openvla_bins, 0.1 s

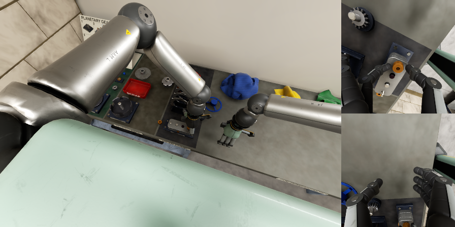R 299 122 735, 0 46 89, -32 84 -44, 70, tips 0 -45 145, 23 43 147, 0 43 147, -23 43 147. L 108 77 755, 1 46 89, 5 89 -46, 31, tips 0 26 145, 23 -102 129, 0 -23 147, -23 -102 129. Base. Head 19 62. Camera 1638, 0 -47 -88

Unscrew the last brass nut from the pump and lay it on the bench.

128 128 128 128 128 128 142 128 128 128 128 128 128 128 128 128 128 128 128 128 128 128 128 128 128 63 128 128 128 128 128 128 128 128 128 128 128 128 128 128 128 128 128
